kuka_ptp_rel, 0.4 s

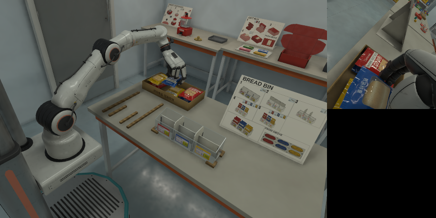R joints -3 50 46 -70 106 63, 787 -92 110, 0 1 -100, -1 -100 -1, 60, tips 21 22 177, 34 104 178, 9 104 178, -14 57 92, -30 56 83. Torso joints 387. Base. Camera -212 -718 723, 67 46 -59, 61 -79 7

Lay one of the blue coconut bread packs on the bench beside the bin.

PTP_REL {A1 0.48, A2 -5.87, A3 8.61, A4 1.05, A5 -3.33, A6 2.21}
GRIP(45.0)
